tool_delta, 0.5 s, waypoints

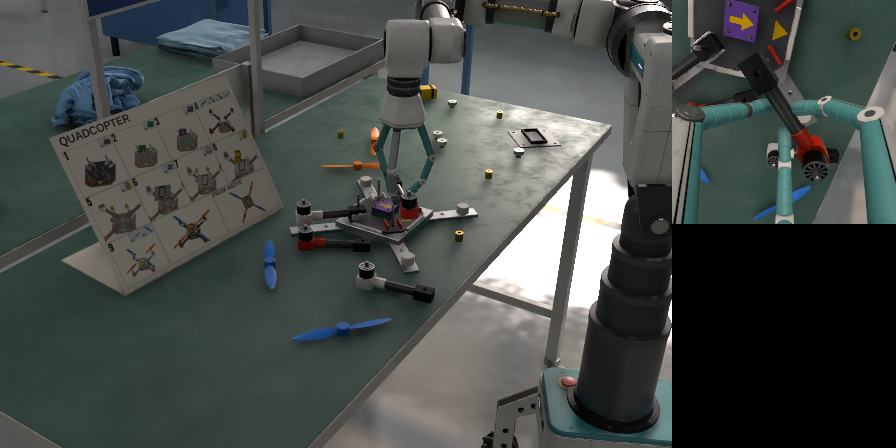R 117 692 1357, 0 100 0, 63 0 -77, 23, tips 0 -19 199, 13 8 197, -17 11 200. Base. Camera 817, 0 49 87, 100 0 0

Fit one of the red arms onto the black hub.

R501498524500500499485t500503499i491495497m506501499 B500500500
